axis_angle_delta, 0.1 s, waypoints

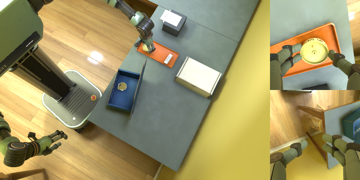R 410 -170 193, 12 42 -90, -6 91 42, 30, tips 0 -24 145, 12 23 147, -12 23 147. L 364 538 43, 3 10 -99, -97 25 0, 51, tips 0 35 145, 12 -34 147, -12 -34 147. Base. Camera 708 29 1198, -18 21 -96, 76 65 -1

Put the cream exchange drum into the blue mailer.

right position: 0.0 -0.1 0.0; rotation: 0.15 0.65 0.74 0.4; gripper: 3.0; thumb: 0.0 0.0 0.0; index: 0.0 0.0 0.0; middle: 0.0 0.0 0.0
left position: -1.1 -4.5 4.7; rotation: 0.00 0.00 -1.00 9.2; gripper: 3.7; thumb: 0.0 -0.9 -0.2; index: 0.0 0.8 -0.1; middle: 0.0 0.8 -0.1
base: 0.1 0.0 -0.1
